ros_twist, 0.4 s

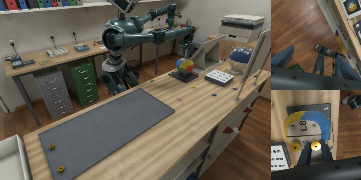R 547 49 162, 0 0 -100, -91 42 0, 24. L 368 331 284, 0 0 -100, 19 -98 0, 110. Base. Camera 536 -1217 642, -27 79 -56, 95 31 -2

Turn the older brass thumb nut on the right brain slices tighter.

right_twist: {linear: {x: 0.000, y: 0.000, z: 0.000}, angular: {x: 0.00, y: 0.00, z: -0.01}}
right_gripper: {position: 0.034}
left_twist: {linear: {x: 0.000, y: 0.000, z: 0.000}, angular: {x: 0.00, y: 0.00, z: 0.00}}
left_gripper: {position: 0.110}
cmd_vel: {linear: {x: 0.000, y: 0.000}, angular: {z: 0.000}}
